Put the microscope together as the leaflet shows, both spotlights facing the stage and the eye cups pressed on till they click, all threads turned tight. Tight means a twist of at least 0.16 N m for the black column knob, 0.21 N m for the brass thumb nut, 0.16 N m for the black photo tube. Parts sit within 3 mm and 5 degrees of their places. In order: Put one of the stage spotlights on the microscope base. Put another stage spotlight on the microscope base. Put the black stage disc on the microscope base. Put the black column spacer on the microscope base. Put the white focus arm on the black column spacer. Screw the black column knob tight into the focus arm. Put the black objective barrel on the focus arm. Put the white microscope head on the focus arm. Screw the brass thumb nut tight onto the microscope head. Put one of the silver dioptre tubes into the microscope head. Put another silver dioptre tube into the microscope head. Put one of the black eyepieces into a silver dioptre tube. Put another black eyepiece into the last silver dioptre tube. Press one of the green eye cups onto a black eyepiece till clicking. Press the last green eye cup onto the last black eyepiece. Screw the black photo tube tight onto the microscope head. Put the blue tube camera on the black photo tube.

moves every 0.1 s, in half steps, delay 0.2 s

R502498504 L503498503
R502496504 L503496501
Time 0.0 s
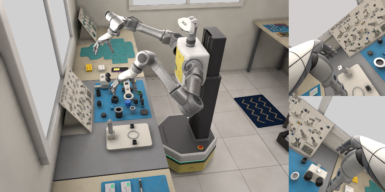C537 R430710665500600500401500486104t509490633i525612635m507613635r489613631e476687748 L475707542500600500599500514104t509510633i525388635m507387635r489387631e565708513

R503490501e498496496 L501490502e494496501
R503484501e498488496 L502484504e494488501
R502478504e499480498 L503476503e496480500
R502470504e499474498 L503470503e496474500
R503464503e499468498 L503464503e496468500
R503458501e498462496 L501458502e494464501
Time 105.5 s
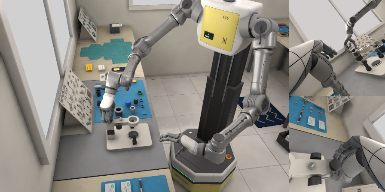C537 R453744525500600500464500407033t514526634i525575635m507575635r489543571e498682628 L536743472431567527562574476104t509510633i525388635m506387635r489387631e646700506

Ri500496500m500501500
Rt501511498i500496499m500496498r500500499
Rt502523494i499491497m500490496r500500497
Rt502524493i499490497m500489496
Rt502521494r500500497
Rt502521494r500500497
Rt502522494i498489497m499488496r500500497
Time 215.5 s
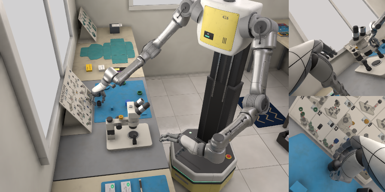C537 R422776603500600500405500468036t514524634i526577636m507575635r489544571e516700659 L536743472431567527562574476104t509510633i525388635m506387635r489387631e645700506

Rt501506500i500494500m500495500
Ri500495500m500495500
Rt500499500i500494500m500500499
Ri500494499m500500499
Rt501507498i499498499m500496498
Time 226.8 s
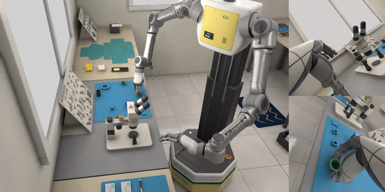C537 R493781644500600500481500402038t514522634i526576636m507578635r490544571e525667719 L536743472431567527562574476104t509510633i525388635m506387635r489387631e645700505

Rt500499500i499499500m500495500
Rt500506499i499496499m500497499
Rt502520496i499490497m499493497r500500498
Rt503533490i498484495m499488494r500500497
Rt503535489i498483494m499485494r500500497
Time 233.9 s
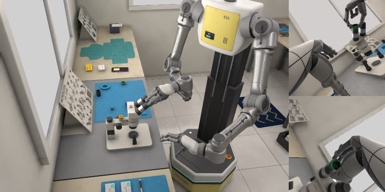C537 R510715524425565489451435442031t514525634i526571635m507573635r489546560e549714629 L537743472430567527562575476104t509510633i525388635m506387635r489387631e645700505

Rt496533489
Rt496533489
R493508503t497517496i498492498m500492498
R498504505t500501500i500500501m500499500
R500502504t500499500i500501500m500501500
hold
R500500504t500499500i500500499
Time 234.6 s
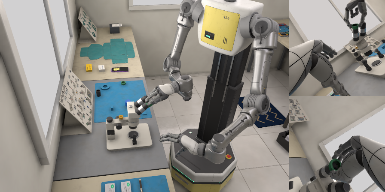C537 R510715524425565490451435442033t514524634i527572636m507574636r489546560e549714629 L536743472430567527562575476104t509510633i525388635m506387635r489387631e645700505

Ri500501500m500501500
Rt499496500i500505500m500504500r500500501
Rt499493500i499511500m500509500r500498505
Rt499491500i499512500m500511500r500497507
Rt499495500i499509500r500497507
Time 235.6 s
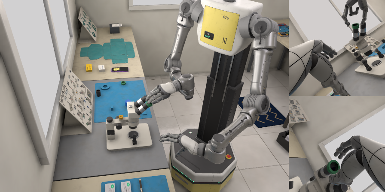C537 R514711526426566490451436441056t513515634i526586636m507587636r489543570e551715630 L536743472430567527562575476104t509510633i525388635m506387635r489387631e645700506

R483504603501496493500e486506595
R470514608502496490500e478498607
R465518606503496488500e479492609
R462520603504496485500e480484611
R462522603506494484500e479476613
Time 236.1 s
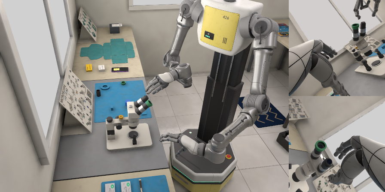C537 R511713551432572488448441438055t513515634i526586636m506587636r489543571e549716656 L536743472431567527562575476104t509510633i525388635m506387635r489387631e645700505

R462524603506494484500e477466614
R461524602504494485500e475456615
R458526601504494483500e474446613
R458528601504494483500e475436611
R460528600506494484500e477426608
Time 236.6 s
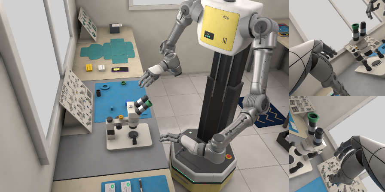C537 R502719576443581488444451433055t513515634i526586636m506587636r489543571e545709682 L536743472431567527562575476104t509510633i525388635m506387635r489387631e645700505

R459530598506494484500e478418601
R459530598506494484500e479412594
R459532598504494485500e482408584
R458534596504494485500
R457534597506494484500
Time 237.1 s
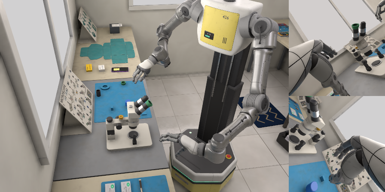C537 R491728602457590489442463427055t513515634i526586636m506587636r489543571e539688711 L536743472431567527562574476104t509510633i525388635m506387635r489387631e645700505

R458534596506494484500
R458536594506494484500
R458538594506494484500
R458540594506494484500
R459540593506494484500
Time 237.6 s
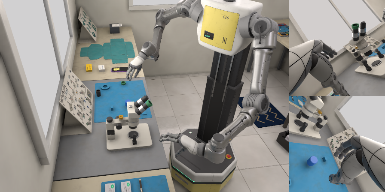C537 R480738628472596491442476422055t513515634i526586636m506587636r489543571e537665728 L536743472431567527562574476104t509510633i525388635m506387635r489387631e645700505

R459542592506494484500
R458544590506494484500
R458548590506494484500
R461550586507494486500
R462554584507494486500
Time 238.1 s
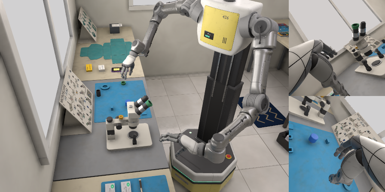C537 R469752656489599495445490417055t513515634i526586636m506587636r489543571e532652731 L536743472431567527562574476104t509510633i525388635m506387635r489387631e645700505

R464556578508496488500
R470558567505498491500
R479556552504498494500
R485552537e493548475
R492544521
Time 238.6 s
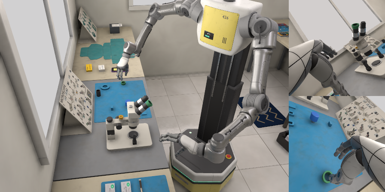C537 R460768675500600499448499415055t513515634i526586636m506587636r489543571e525656725 L536743472431567527562574476104t509510633i525388635m506387635r489387631e645700505

R500536511
R502522504
hold
hold
hold
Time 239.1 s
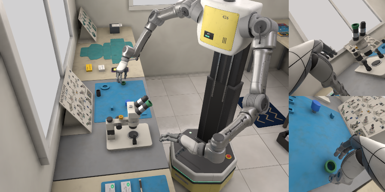C537 R459776678500600499448499415055t513515634i526586636m506587636r489543571e526664722 L536743472431567527562574476104t509510633i525388635m506387635r489387631e645700505

hold
hold
R506496498
hold
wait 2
R504510500t501503500i500497500m500497500
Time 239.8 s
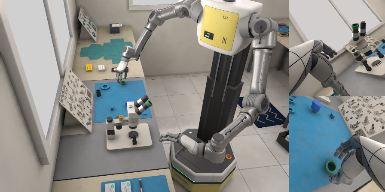C537 R459776678500600500448500415055t513515634i526586636m506587636r489543571e526664722 L536743472431567527562574476104t509510633i525388635m506387635r489387631e645700505

R508522499t501505500i500495500m500495500
R508522499i500495500m500495500
R504516500t501504500i500494500m500495500
R503508501t501504500i500494500m500495500
R503500501502500499500i500494500m500495500
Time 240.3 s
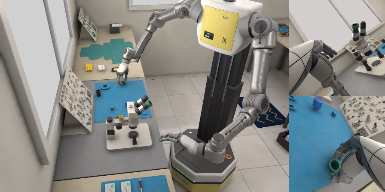C537 R460781678500600500448499415045t514520634i526581636m506582636r489543571e527668720 L536743472431567527562574476104t509510633i525388635m506387635r489387631e645700505

Rt501504500i500494500m500495500
Rt501504500i500494500m500495500
Ri500494500m501495500
Rt500501500i500498500m500499500
Rt501513498i499493498m500495498r500501499
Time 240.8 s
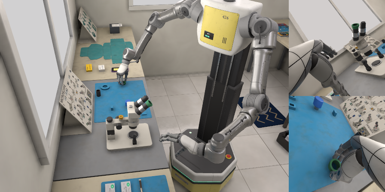C537 R460781678500600500448500415035t514523634i526574636m506575636r489543571e526668720 L536743472431567527562574476104t509510633i525388635m506387635r489387631e645700505

Rt503526493i498487496m499489495r500500497
Rt504536488i497482494m499484493
R502498499t504534488r500500497
Rt504534488i497481494m500483494r500500497
Rt503534488r500500497
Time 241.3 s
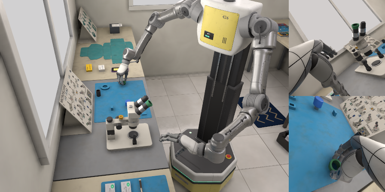C537 R460781678500600500448500415031t514526634i526572636m506574635r489543568e526668720 L536743472431567527562574476104t509510633i525388635m506387635r489387631e645700505

Rt503534489r500501497
Rt503534489r500501497
R503496501t503534488r500501497
R504482498t503534488r500501497
R504464494t503534488
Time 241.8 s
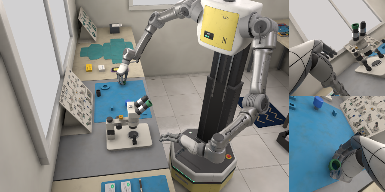C537 R460781678500600500448500415031t514525634i526572636m507574635r489544563e526668720 L536743472431567527562574476104t509510633i525388635m506387635r489387631e645700505

R510444483499500503500t503534488r500501498
R519434468498502505500t503534488r500501499
R528428449495502509500t503534488r500501499
R534426433494504511500t503534488
R539430424493506514500t503534488
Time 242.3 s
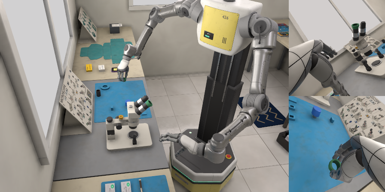C537 R463767671496600499447497415031t514525634i526572636m507574635r489546561e528657727 L536743472431567527562574476104t509510633i525388635m506387635r489387631e645700505

R542436419492506517500t503534488
R545442418492506517500t503534488
R544446416492508517500t503534488
R543448412493508518500t503534488
R545450411493506518500t503534488e527542491
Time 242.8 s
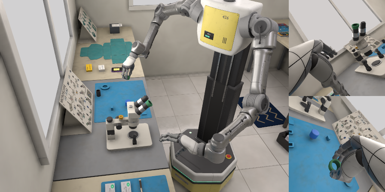C537 R472750649482598494443485419031t514525634i526572636m507574635r489546560e539658732 L536743472431567527562574476104t509510633i525388635m506387635r489387631e645700505

R547452410493506518500t503534488i498482494e519548483
R547454410493508518500t503534488
R546456409493508518500t503534488
R546458409493506518500t503534488
R546460409494506518500t503534488e511576450
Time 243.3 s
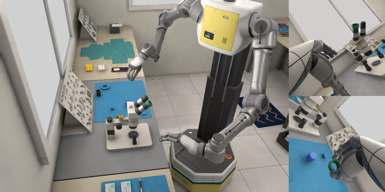C537 R483738625465593491441471425031t514525634i527571636m507574635r489546560e545672727 L536743472431567527562574476104t509510633i525388635m506387635r489387631e645700505

R546460409494506518500t503534488e509578440
R545460407492506517500t503534488e515582428
R545462407493506518500t503534488e521586417
R545464407494506518500t503534488e522584408
R545466407494506518500t503534488e522578399
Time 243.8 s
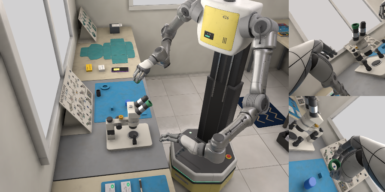C537 R493727600449586488443457430031t514525634i527571636m507574635r489546560e550694710 L536743472431567527562574476104t509510633i525388635m506387635r489387631e645700505

R545466407494506518500t503534488e522570395
R544468405494506518500t503534488e525562389
R542468406494506518500t503534488e524552388
R542470406494506518500t503534488e523542386
R542472406494506516500t503534488e521534387
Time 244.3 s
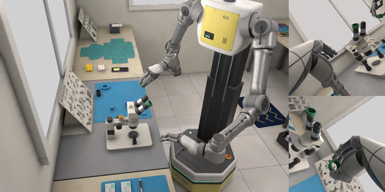C537 R503719577437577489446446436031t514525634i527571636m507574635r489546560e555709687 L536743472431567527562574476104t509510633i525388635m506387635r489387631e645700505

R541472407496506515500t503534488e517526388
R534476412497504512500t503534488e505516395
R529480420497502508500t503534488e473504405
R521486432t503534488e451496421
R510494446498500501500t503534488e453492435
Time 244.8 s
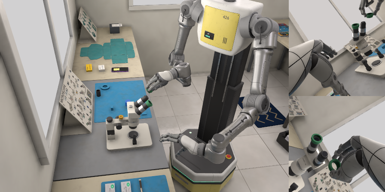C537 R512712551426567490451436441031t514525634i527571636m507574635r489546560e560718658 L536743472431567527562574476104t509510633i525388635m506387635r489387631e645700505

R495504467t503534488e468492461
R488510488t503534488e481494486
R489508500t503534488
Rt503534488
Rt503534488
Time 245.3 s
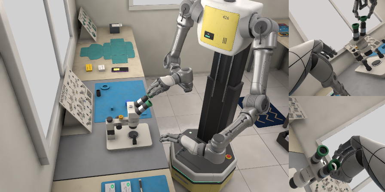C537 R512712540425566490451435441031t514525634i527571636m507574635r489546560e550716645 L536743472431567527562574476104t509510633i525388635m506387635r489387631e645700505

Rt503534488
Rt503534488
Rt503534488
R500498504t503534488
R500500504t503534488
R500500504t503534488
Rt503534488
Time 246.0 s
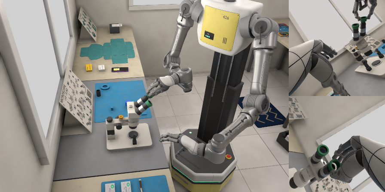C537 R512712541425566490451435441031t514525634i527571636m507574635r489546560e550716645 L536743472431567527562575476104t509510633i525388635m506387635r489387631e645700505

Rt503534488
Rt503534488
R498498501t503534488
R496500500t503534488
R496502500t503534488
R496504500t504534488
R496502502t504534488
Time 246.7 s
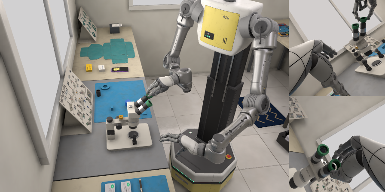C537 R511713540425566490451435441031t514525634i527571636m507574635r489546560e550716645 L536743472431567527562574476104t509510633i525388635m506387635r489387631e645700505

R494502502t504534488
R494502502t504534488
R494502502t504534488
R494504502t504534488
R494504502t504534488
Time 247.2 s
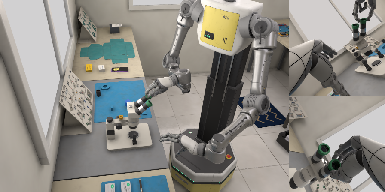C537 R510714540425566490451435441031t514525634i527571636m507574635r489546560e549716645 L536743472431567527562574476104t509510633i525388635m506387635r489387631e645700505

R494504502t504534488
R494506502t504534488
R492508501t504534488
R487508501t504534488
R487510501t504534488
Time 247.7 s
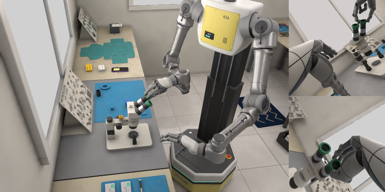C537 R509715540425566490451435441031t514526634i527571636m507574635r489546560e548716645 L536743472430567527562575476104t509510633i525388635m506387635r489387631e645700505

R488510503t504534488
Rt504534488
R491510504t504534488
Rt504534488
Rt504534488
Rt504534488
R493508503t502518496i498491498m500491498
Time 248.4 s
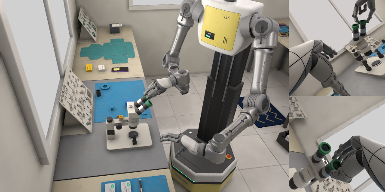C537 R508715540425565489452435442030t515526634i526571635m507574635r489546560e548716645 L536743472430567527562575476104t509510633i525388635m506387635r489387631e645699505

R498502505t500499500i500499500m500499500
R500500504i500501500m500501500
hold
Rt500501500i500501500m500501500
Rt500500499i500501500m500501500
R502498504t499496500i500505500m500504500r500500501
R502498504t499493499i499511499m500509499r500498505
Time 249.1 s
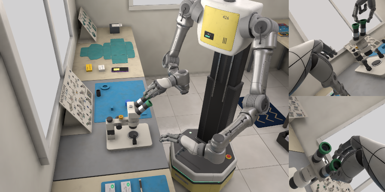C537 R508715540425566490451435441035t514524634i527573636m507576636r489546560e548716645 L536743472431567527562574476104t509510633i525388635m506387635r489387631e645700505

Rt499492500i499512499m500509499r500499506
Rt499496500i499507500m500505500r500499506
R510490502r500499506
R524478505
R520470522t500501500m500499500r500499503
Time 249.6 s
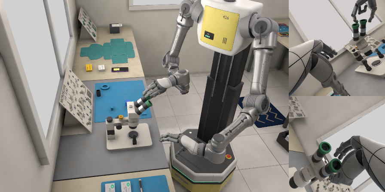C537 R508715540425566490451435441053t513516634i526585635m507585635r489545566e548716645 L536743472431567527562574476104t509510633i525388635m506387635r489387631e645700505

R498472551501502497500e496500532
R468484572502504495500e482496554
R441500582502506490500e476490565
R426510582503508486500e474486567
R423516579504508483500e477486562
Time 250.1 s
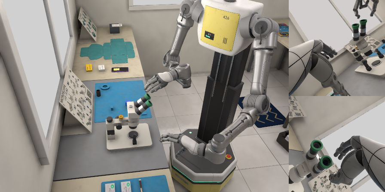C537 R507709551427568491448437442052t513517634i525585635m507585635r489543571e547716656 L536743472430567527562575476104t509510633i525388635m506387635r489387631e645700505

R424518576504510483500e477484558
R423520574503512481500e475482554
R423522574502512480500e476478551
R421524575502510480500e476478550
R420526573503510481500e473476549
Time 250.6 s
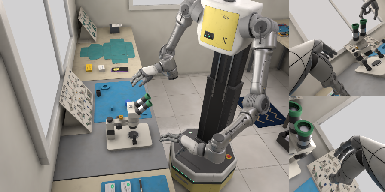C537 R489714570438578498436447444052t513517634i525585635m507585635r489543571e543712669 L536743472431567527562574476104t509510633i525388635m506387635r489387631e645700505

R422526572501510482500e473474544
R422528572500512480500e473470544
R421530571500512480500e473470540
R421532571498510481500e474470535
R423534570498510481500e473470533
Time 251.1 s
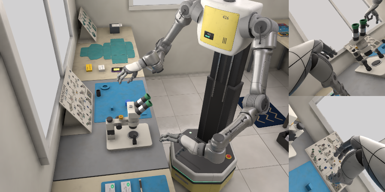C537 R468723590454589504422462451052t513517634i525585635m507585635r489543571e536705684 L536743472431567527562574476104t509510633i525388635m506387635r489387631e645700505

R422534568498510481500e471470528
R422536568497510482500e471470523
R422538568497510482500
R424542567497510482500
R426544566497510482500
